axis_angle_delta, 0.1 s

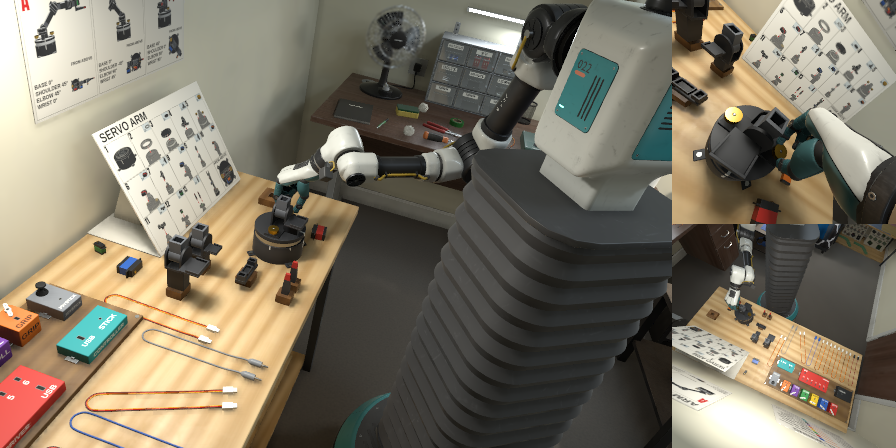R 408 -391 96, 0 -3 -100, 89 -46 2, 8, tips 8 30 124, 21 61 125, 6 44 74, -10 40 66, -21 40 59. Base. Camera 687 617 758, -32 -77 -55, -95 27 17

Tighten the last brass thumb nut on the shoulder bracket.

position: 0.0 0.0 0.0; gripper: 0.0; thumb: 1.1 1.2 -0.4; index: -0.4 -1.1 -0.4; middle: 0.0 0.0 0.0; ring: 0.0 0.0 -0.1; little: 0.0 0.0 0.0
base: 0.0 0.0 0.0
